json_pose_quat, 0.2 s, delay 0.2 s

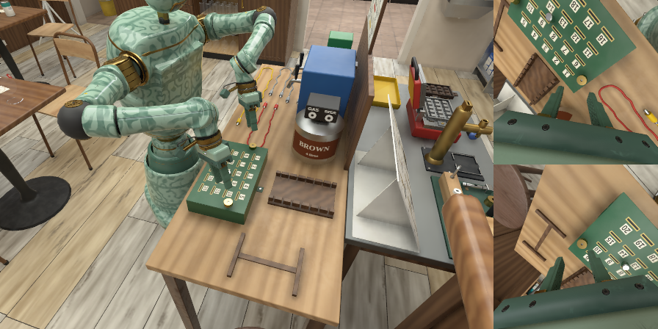R 549 -375 160, 32 -11 -94, -85 41 -34, 45. L 504 -91 158, 27 -21 -94, -65 68 -33, 45. Base. Camera 859 -847 769, -32 64 -69, 89 45 0
{"right": {"position": [0.549, -0.375, 0.160], "rotation": [0.107, -0.526, 0.833, -0.135], "gripper": 0.045}, "left": {"position": [0.504, -0.091, 0.158], "rotation": [0.087, -0.369, 0.914, -0.147], "gripper": 0.045}, "base": [0.000, 0.000, 0.000]}

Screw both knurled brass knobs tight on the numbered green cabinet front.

{"right": {"position": [0.542, -0.372, 0.186], "rotation": [0.167, -0.514, 0.817, -0.203]}, "left": {"position": [0.497, -0.086, 0.184], "rotation": [0.129, -0.362, 0.895, -0.229]}}
